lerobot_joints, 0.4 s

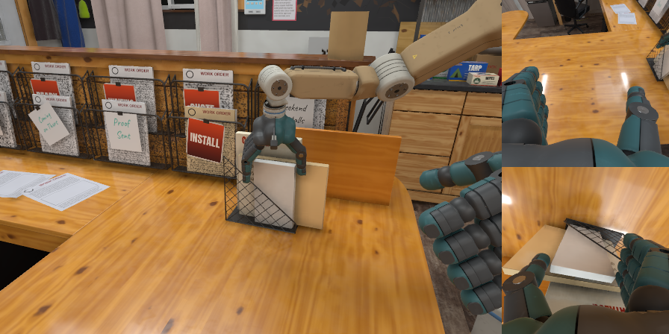R joints 30 42 59 27 -99 19, 514 -591 228, -11 -16 -98, 85 -53 -1, 135, tips 0 -83 180, 43 78 184, 14 78 184, -14 78 184, -43 78 184. L joints 31 -1 103 30 -83 62, 652 10 448, 58 -58 -57, -73 -68 -5, 156, tips 0 97 180, 43 -93 183, 14 -93 183, -14 -93 183, -43 -93 183. Torso joints 711. Camera 1005 197 653, -42 -81 -41, -88 47 0
{"right_j1.pos": 30.2, "right_j2.pos": 41.9, "right_j3.pos": 58.9, "right_j4.pos": 27.4, "right_j5.pos": -99.0, "right_j6.pos": 19.5, "right_grip.pos": 86, "right_thumb_x.pos": 0.0, "right_thumb_y.pos": -82.8, "right_thumb_z.pos": 180.5, "right_index_x.pos": 42.7, "right_index_y.pos": 78.1, "right_index_z.pos": 183.9, "right_middle_x.pos": 14.2, "right_middle_y.pos": 78.1, "right_middle_z.pos": 183.9, "right_ring_x.pos": -14.2, "right_ring_y.pos": 78.1, "right_ring_z.pos": 183.9, "right_little_x.pos": -42.7, "right_little_y.pos": 78.2, "right_little_z.pos": 183.9, "left_j1.pos": 31.3, "left_j2.pos": -0.9, "left_j3.pos": 102.6, "left_j4.pos": 30.2, "left_j5.pos": -82.9, "left_j6.pos": 61.7, "left_grip.pos": 100, "left_thumb_x.pos": 0.0, "left_thumb_y.pos": 96.6, "left_thumb_z.pos": 180.2, "left_index_x.pos": 42.7, "left_index_y.pos": -93.4, "left_index_z.pos": 183.4, "left_middle_x.pos": 14.2, "left_middle_y.pos": -93.4, "left_middle_z.pos": 183.4, "left_ring_x.pos": -14.2, "left_ring_y.pos": -93.4, "left_ring_z.pos": 183.4, "left_little_x.pos": -42.7, "left_little_y.pos": -93.4, "left_little_z.pos": 183.4, "t1.pos": 711.3}

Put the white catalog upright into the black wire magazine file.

{"right_j1.pos": 24.2, "right_j2.pos": 46.7, "right_j3.pos": 76.7, "right_j4.pos": 31.8, "right_j5.pos": -104.4, "right_j6.pos": 26.9, "right_grip.pos": 100, "right_thumb_x.pos": 0.0, "right_thumb_y.pos": -93.5, "right_thumb_z.pos": 181.8, "right_index_x.pos": 42.7, "right_index_y.pos": 88.9, "right_index_z.pos": 184.9, "right_middle_x.pos": 14.2, "right_middle_y.pos": 88.9, "right_middle_z.pos": 184.9, "right_ring_x.pos": -14.2, "right_ring_y.pos": 88.9, "right_ring_z.pos": 184.9, "right_little_x.pos": -42.7, "right_little_y.pos": 88.9, "right_little_z.pos": 184.9, "left_j1.pos": 31.3, "left_j2.pos": -0.9, "left_j3.pos": 102.8, "left_j4.pos": 30.2, "left_j5.pos": -83.0, "left_j6.pos": 61.7, "left_grip.pos": 100, "left_thumb_x.pos": 0.0, "left_thumb_y.pos": 96.6, "left_thumb_z.pos": 180.2, "left_index_x.pos": 42.7, "left_index_y.pos": -93.4, "left_index_z.pos": 183.4, "left_middle_x.pos": 14.2, "left_middle_y.pos": -93.4, "left_middle_z.pos": 183.4, "left_ring_x.pos": -14.2, "left_ring_y.pos": -93.4, "left_ring_z.pos": 183.4, "left_little_x.pos": -42.7, "left_little_y.pos": -93.4, "left_little_z.pos": 183.4, "t1.pos": 711.3}
